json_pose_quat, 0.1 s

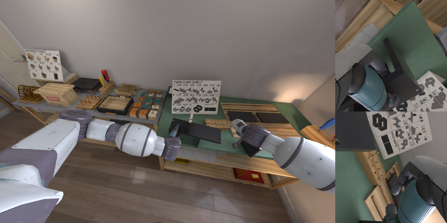R 627 -382 138, 24 -52 -82, 93 36 5, 12, tips 24 34 133, 26 79 135, 9 55 94. L 605 23 125, 98 -18 0, 0 0 100, 10, tips 22 -40 153, 30 -71 155, 6 -71 153. Base. Camera 130 14 755, 70 12 -71, 17 -99 0
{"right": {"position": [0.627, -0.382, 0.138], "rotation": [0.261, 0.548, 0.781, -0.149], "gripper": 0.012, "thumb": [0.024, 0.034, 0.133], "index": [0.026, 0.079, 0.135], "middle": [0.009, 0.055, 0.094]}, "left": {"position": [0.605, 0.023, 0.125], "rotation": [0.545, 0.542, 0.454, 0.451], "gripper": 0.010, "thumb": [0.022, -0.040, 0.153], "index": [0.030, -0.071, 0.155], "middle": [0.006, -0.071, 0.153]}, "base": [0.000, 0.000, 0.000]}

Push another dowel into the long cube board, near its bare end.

{"right": {"position": [0.672, -0.376, 0.129], "rotation": [0.194, 0.555, 0.802, -0.102], "gripper": 0.007, "thumb": [0.024, 0.039, 0.133], "index": [0.027, 0.078, 0.135], "middle": [0.008, 0.055, 0.094]}, "left": {"rotation": [0.546, 0.542, 0.453, 0.451], "gripper": 0.000, "thumb": [0.022, -0.056, 0.148], "index": [0.029, -0.063, 0.152], "middle": [0.006, -0.064, 0.150]}}
